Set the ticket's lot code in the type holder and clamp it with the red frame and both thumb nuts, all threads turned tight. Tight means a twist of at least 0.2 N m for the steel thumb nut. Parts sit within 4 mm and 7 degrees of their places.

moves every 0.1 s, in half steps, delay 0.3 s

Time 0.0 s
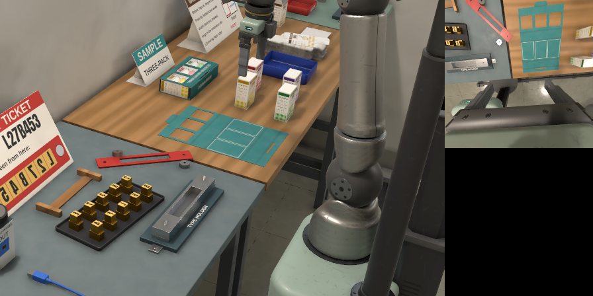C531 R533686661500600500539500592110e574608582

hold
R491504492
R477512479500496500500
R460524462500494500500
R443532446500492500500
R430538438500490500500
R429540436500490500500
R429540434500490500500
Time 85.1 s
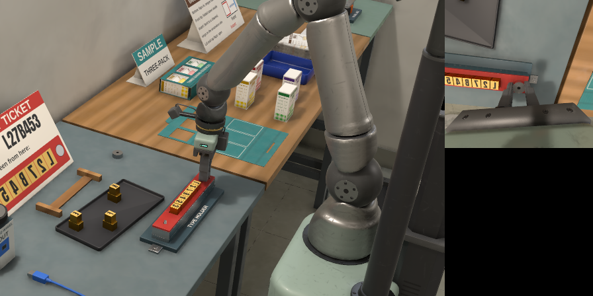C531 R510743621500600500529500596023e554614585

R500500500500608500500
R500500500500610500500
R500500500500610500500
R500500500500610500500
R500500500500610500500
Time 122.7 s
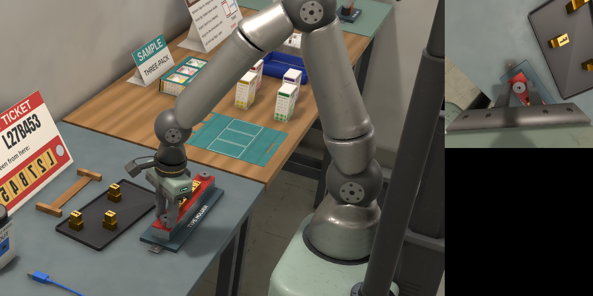C531 R490742573499600500432499574033e549614575

R500500500500390500500
R500500500500392500500
R500500500500392500500
R500500500500390500500
R500500500500416500500
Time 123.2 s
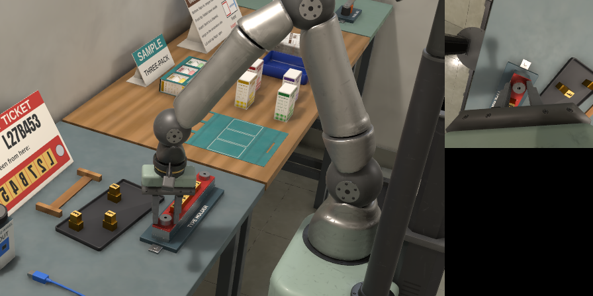C531 R490742573500600501402500478033e549615580

R500500500498460500500
hold
R500500500500500500500
R500500500500502500467
hold
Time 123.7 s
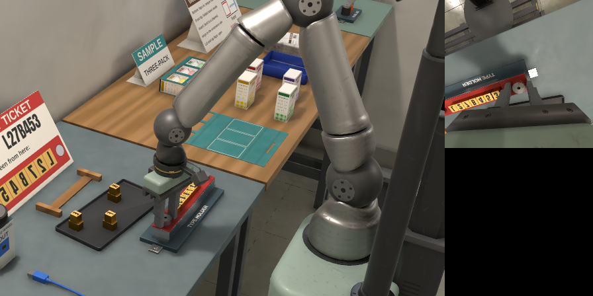C531 R490742573500600500440500420033e549616586

R500500500500500500500
hold
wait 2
R500500500500546500500
R500500500500594500500
R500500500500610500500
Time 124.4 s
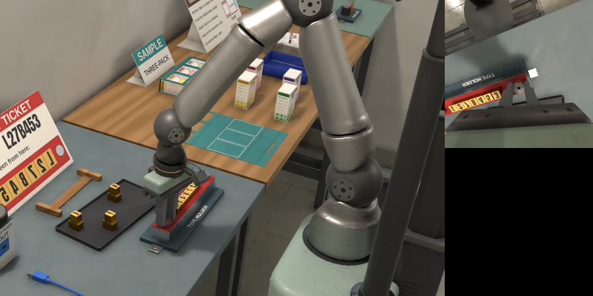C531 R490742573500600500439500420023e549616586

R500500500500608500500
R500500500500608500500
R500500500500610500500
R500500500500610500500
R502500500500610500500
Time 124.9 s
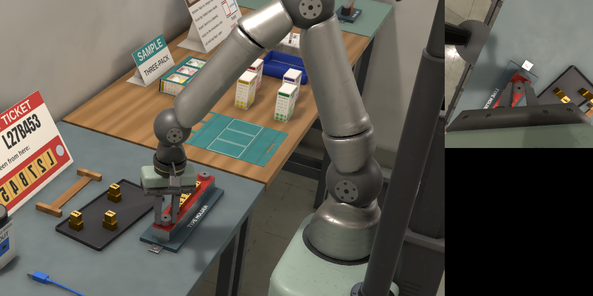C531 R490742573500600500401500484023e549615581

R502500500500610500500
R502500500500610500500
R502500500500610500500
R502500500500610500500
R502500500500610500500
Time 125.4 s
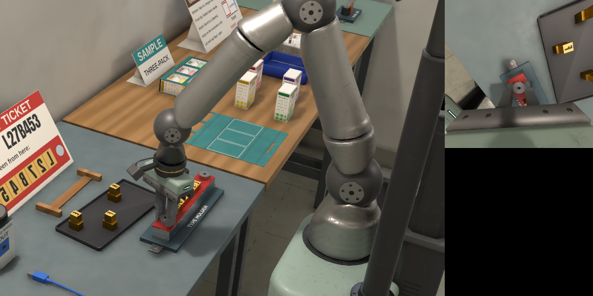C531 R490742573500600500437500578023e549615575

R502500500500610500500
R502500500500608500500
R502500498500608500500
R502500498500610500500
R502500498500610500500
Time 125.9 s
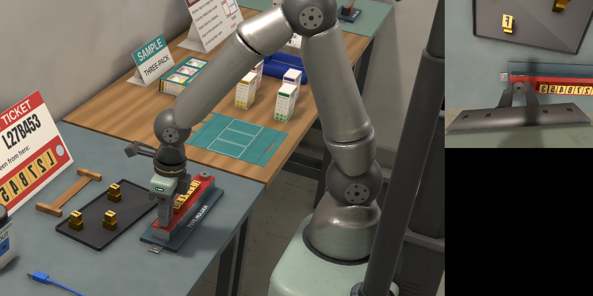C531 R490742573500600500536500593023e548614569

R502500498500610500500
R500500498500610500500
R500500498500610500500
R500500498500610500500
R500500498500610500500
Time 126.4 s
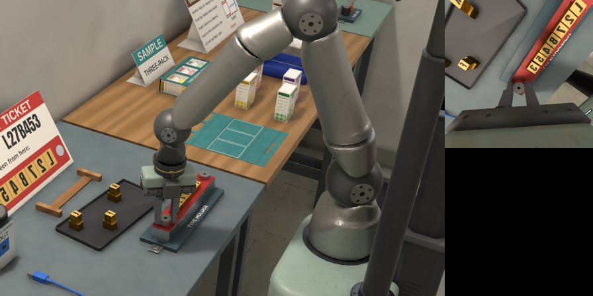C531 R490742573500600500596500526023e548615564

R500500498500608500500
R500500498500610500500e496504467
R500500498500602500500
R500500500500562500500
R500500500500522500500
